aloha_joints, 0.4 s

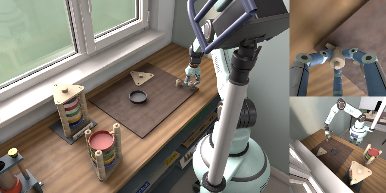R joints 41 49 90 4 37 -66, 415 -375 44, 1 -1 -100, 93 36 0, 23, tips 0 -20 146, 16 9 146, -18 10 146. Torso joints 318. Base. Camera -195 761 1041, 50 -56 -66, -74 -67 2
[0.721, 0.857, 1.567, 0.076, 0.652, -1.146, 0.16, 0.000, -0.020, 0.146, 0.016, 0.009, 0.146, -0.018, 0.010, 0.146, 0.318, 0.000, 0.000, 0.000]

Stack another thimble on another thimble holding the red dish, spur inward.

[0.720, 0.793, 1.582, 0.071, 0.700, -1.139, 0.06, 0.000, 0.002, 0.134, -0.010, -0.006, 0.128, 0.009, -0.005, 0.128, 0.318, 0.000, 0.000, 0.000]
